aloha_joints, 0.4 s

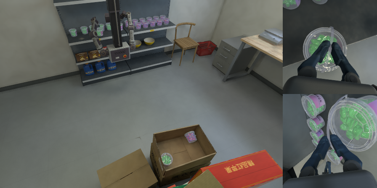R joints 159 7 -4 40 -67 -68 -55, 459 -162 1078, 61 35 -71, -61 -35 -71, 0. L joints 166 18 40 68 43 -58 -49, 459 161 1040, 60 -35 -72, -50 -86 0, 0. Torso joints 159. Base. Camera -1928 429 1944, 64 -26 -72, -38 -93 0
[2.903, 0.316, 0.691, 1.183, 0.748, -1.019, -0.859, 0.00, 2.784, 0.122, -0.062, 0.703, -1.164, -1.186, -0.963, 0.00, 0.159, 0.000, 0.000, 0.000]

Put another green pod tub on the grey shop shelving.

[2.609, 0.113, 0.569, 0.711, 0.577, -1.167, -0.840, 0.00, 2.478, 0.113, 0.119, 0.428, -0.828, -1.270, -1.236, 0.00, 0.160, 0.000, 0.000, 0.000]
